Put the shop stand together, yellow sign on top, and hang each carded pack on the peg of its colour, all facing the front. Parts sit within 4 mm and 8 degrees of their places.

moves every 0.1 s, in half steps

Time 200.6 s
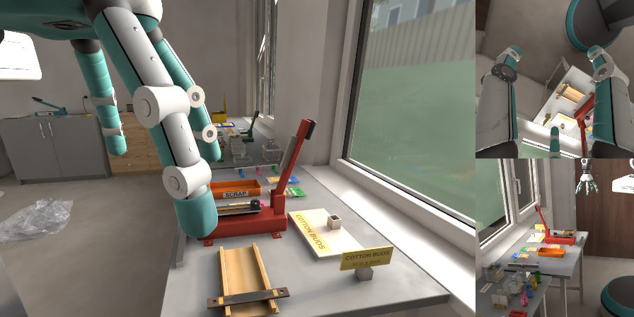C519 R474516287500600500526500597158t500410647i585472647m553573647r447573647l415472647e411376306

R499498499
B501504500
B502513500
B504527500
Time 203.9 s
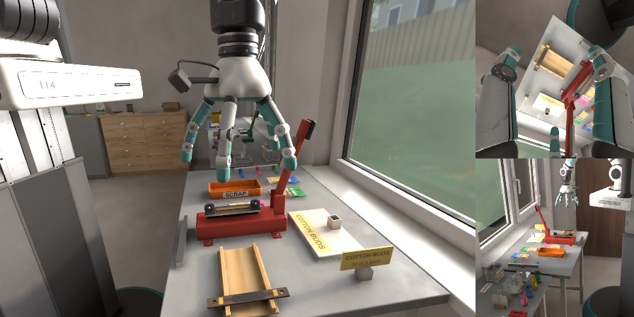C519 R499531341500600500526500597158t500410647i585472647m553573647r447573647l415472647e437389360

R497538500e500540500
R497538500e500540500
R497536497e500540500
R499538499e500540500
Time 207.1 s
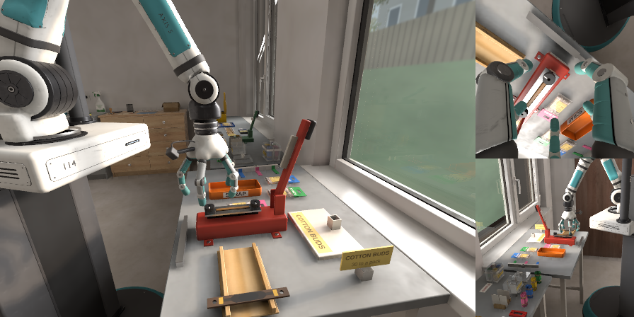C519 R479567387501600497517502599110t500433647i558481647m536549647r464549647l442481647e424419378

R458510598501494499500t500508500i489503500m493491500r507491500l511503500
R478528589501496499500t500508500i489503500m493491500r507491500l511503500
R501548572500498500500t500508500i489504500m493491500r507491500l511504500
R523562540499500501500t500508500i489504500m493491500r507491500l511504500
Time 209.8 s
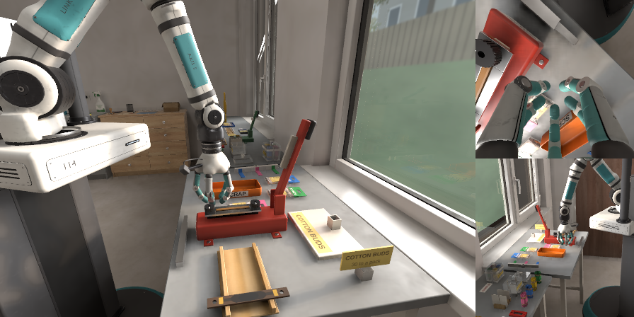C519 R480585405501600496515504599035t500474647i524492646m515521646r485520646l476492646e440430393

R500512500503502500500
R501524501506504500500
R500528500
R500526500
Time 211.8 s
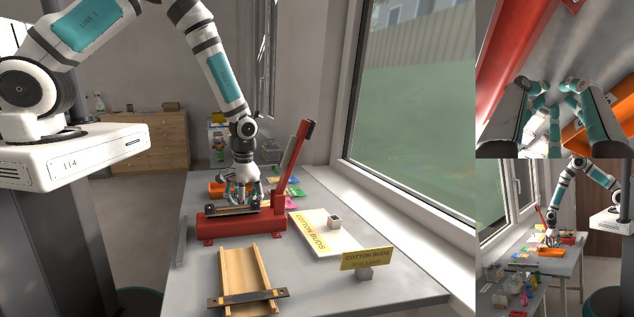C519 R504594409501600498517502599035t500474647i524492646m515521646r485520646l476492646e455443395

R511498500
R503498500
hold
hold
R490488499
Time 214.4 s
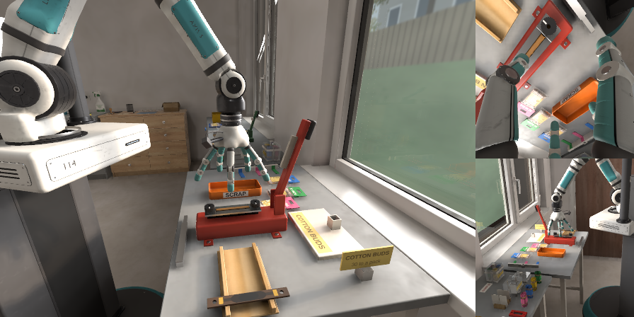C519 R494565403499600500504500600147t500418649i603466637m548566649r452566650l397467637e432424385

Rt500486496i515495489m508511496r492511496l484495488
Ri506498494r497504498
Rl497499497
R495496490t500509500m498498500r502498500
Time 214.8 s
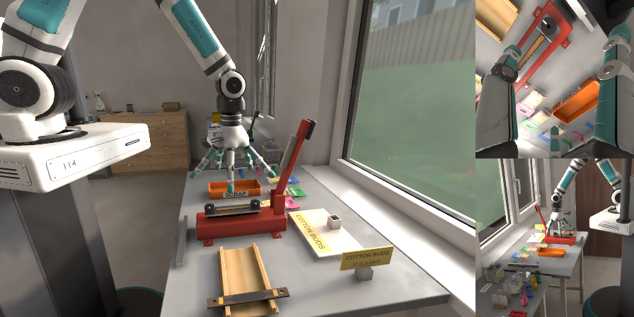C519 R494565402499600500504500600158t500409647i609464632m553573647r447572647l388464630e432424385

R495492476t500513500m496494500r504495500
R497486453t500512500m494492500r506492500
R500484429499500501500t500509499m494492499r506492499
R508482412t500506499m494492499r506492499
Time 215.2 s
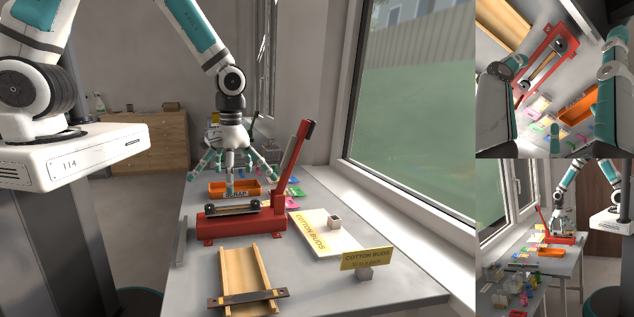C519 R494562391499600500504500600137t500425647i609465633m545563647r454563647l387464629e430422381

R518482402499498501500t500505500m494492500r506492500
R528482397497496503500t500504500m494492500r506492500
R538486398497494503500t500505500m494491500r506491500
R550492405497494503500t500507500m494491500r507491500
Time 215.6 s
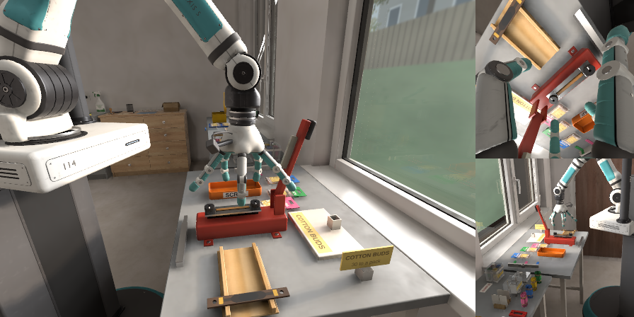C519 R502559369497600499501501600117t500431646i609465633m538553647r462553647l387464629e432423373

R564496414497494503500t500507500m494491500r507491500
R577500427497492503500t500508500m493491500r507491500
R586504438499492501500t500508500m493491500r507490500
R594508449500494500500t500508500m493490500r507490500
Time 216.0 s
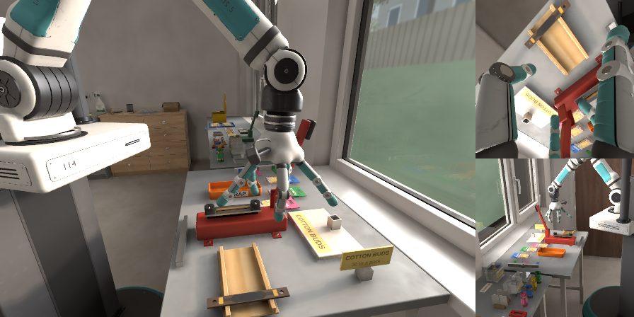C519 R519560354494600498495501600092t500441646i609465633m530542647r470542647l387464629e444430367

R598508457501494499500t500508500m493490500r507490500
R599508464500494497500t500508500m493490500r507490500
R599508467501494496500t500509500m493490500r507490500
R602510470501494496500t500510500m493491500r507491500
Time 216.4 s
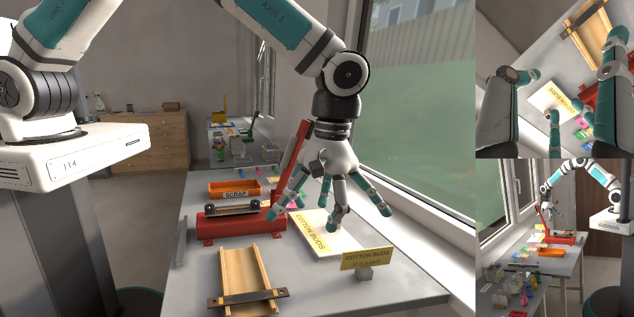C519 R541562347495600499491500600066t500451647i609465633m522530647r478530647l387464629e457443362

R602514470501494493500t500511500m493491500r507491500
R594518473501494493500t500511500m493490500r507491500
R578524477501494493500t500511500m493490500r507491500
R553528484500496494500t500511500m496495499r503495499
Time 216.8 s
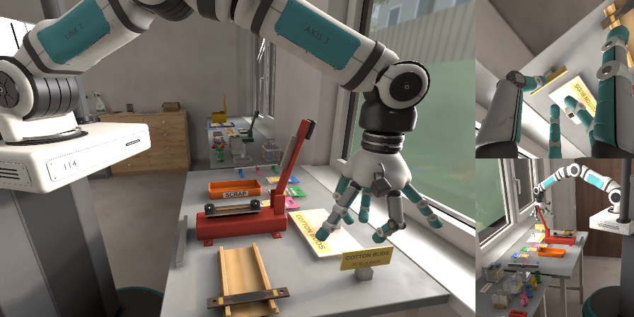C519 R561567341499600500486500599039t500465647i609465633m514520647r486520647l387464629e469461359

R525530491t500511500m497496499r503496499
R507520496500498497500t500511500
R499508499t500503499i504499496m497496499r503496499l501500501
R497500500t500510495i502499498m493490495r507490495l504501504
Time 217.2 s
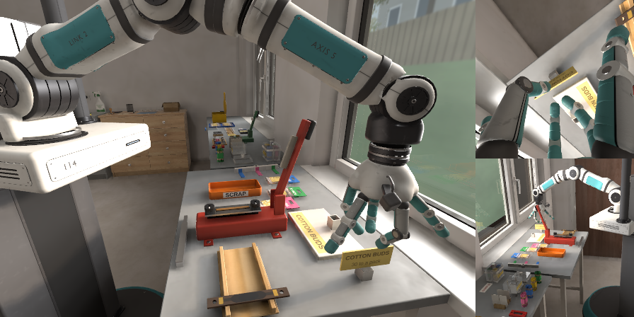C519 R563571341500600500485500599026t500476646i608465633m511516646r489516646l388463629e471466358

Rt500502500i504499496m500500501r500500501l499500500
Rt500503499m499499499r501499499l500501500
Rt500509496i501500499m496495496r504494496l502501501
Rt500499501i504498496m503503501r497503501l499499498
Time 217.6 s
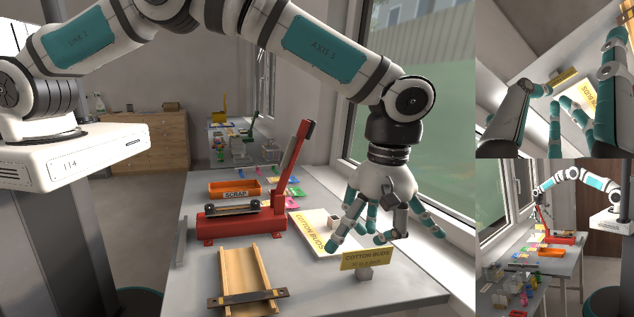C519 R563571341500600500485500599012t500484643i608465634m508511643r492511643l392465634e471466359

Rt500499501i504498496m501501501r499501501l497498497
Rt500495504i505498495m505506504r496506504l495498495
Ri503499498
Rm502503501r498503501l496499496
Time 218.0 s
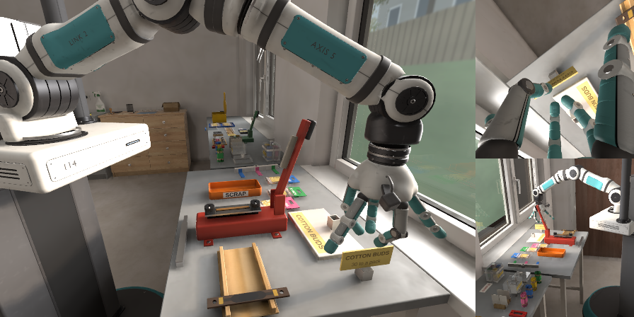C519 R563571341500600500485500599024t500479647i610464632m512516647r489516647l391464633e471466359

Ri504499496l498499498
hold
R499504499i502500498
R499518499l496499496
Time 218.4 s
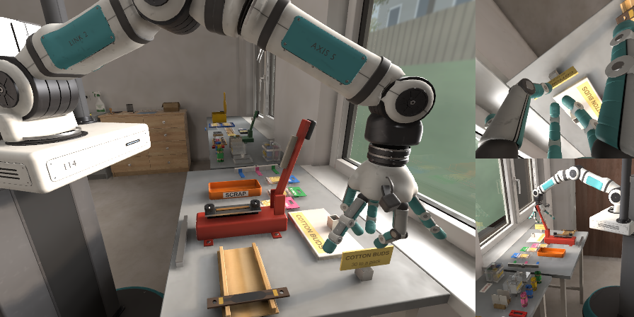C519 R563572341500600500485500599026t500479647i613463629m512517646r488517646l391464633e472466358

R497530497500502500500
R497536497
R499532499l497499498
R499526499
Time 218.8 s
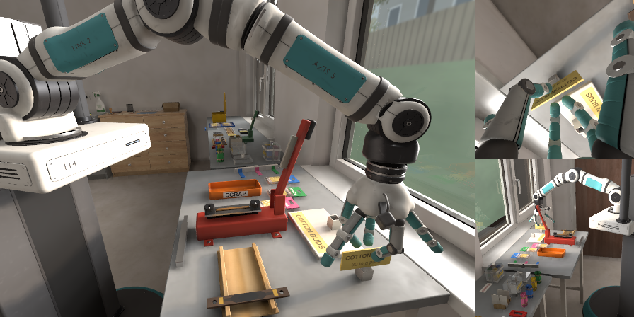C519 R563580341500600500486500599026t500479647i613464629m512517646r488517646l390464631e473471358

R499516499t500504500m498498500r502497500l497499497
R497512497t500505500m497496500r503496500
R496508499501502499500t500505500
R497502500t500505500m497496500r503496500
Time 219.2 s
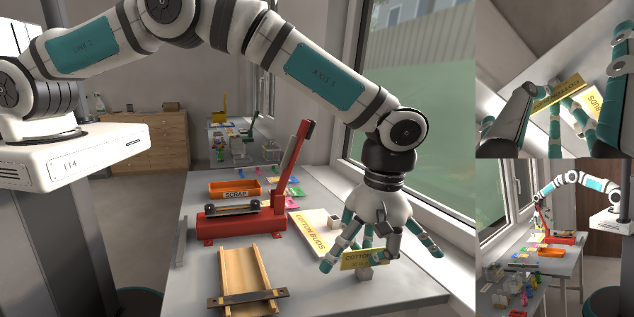C519 R563583341500600500487500599017t500484647i613464629m510514647r490514647l387463629e474472358

Rt500505500m497496500r503496500
Rt500505500m497496500r503496500
R499498499t500506500m497496500r503496500
Rt500506500m497495500r503495500
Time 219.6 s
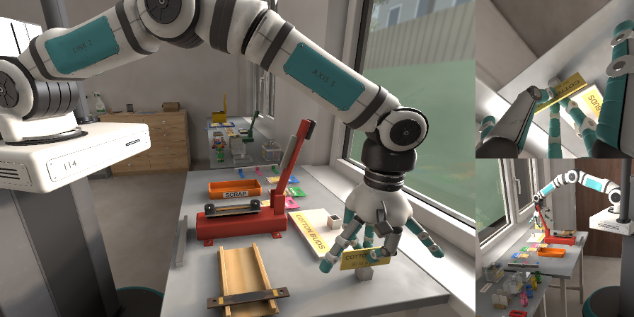C519 R563582341500600500487500599006t500491647i613464629m507510647r493510647l387463629e474472358

Rt500506500m497495500r503495500
Rt500501499m495494501r505494501
Rt500504497i500500501m497497497r503497497
Rt500508495i497501503m495495495r505495495l503501503
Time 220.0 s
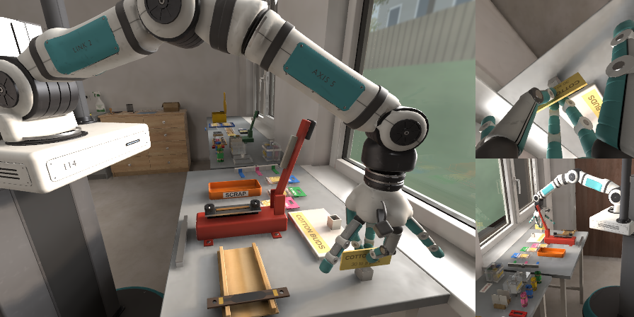C519 R563582341500600500487500599002t500491647i613464629m507507649r494507649l387463629e474472358

Rt500511493i494502505m494494492r506493492l506502505
Rt500510494i494502505
Rt500509495i494502505m494492494l506502505
Rt500508496i494502505l506502505
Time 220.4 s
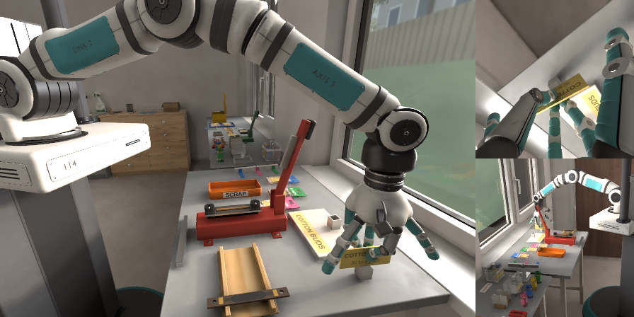C519 R563583341500600500487500599002t500494646i606466635m506508647r494508647l394465635e474472358

Ri494502505l506502505
Ri494502504l506502504
Ri494502504l506502504
R493492499i493502504l505502503
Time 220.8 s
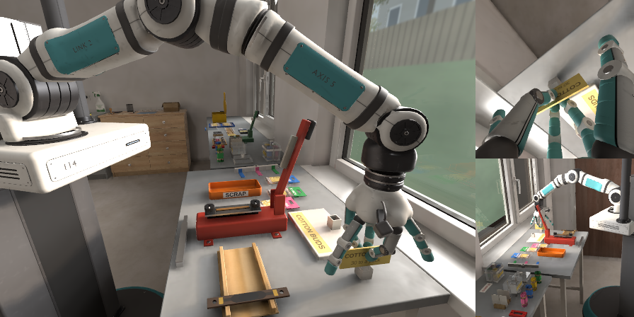C519 R563582341500600500487500599002t500494647i599468640m506508647r494508647l401468640e474472358

R484484499500502500500i493502504l505502503
R467480497500506500500
R448484498500510500500t500508495i495502503l504501502
R433490498500512500500
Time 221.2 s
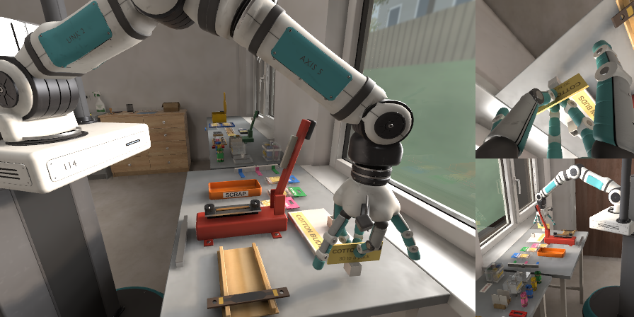C519 R555579340501600500492500600002t500494646i592470644m506508647r494508647l406470643e470464358

R428494498500514500500i497501501l503501502
R426496497500516500500l503501501
R425498496501516501500
R428498495501514501500
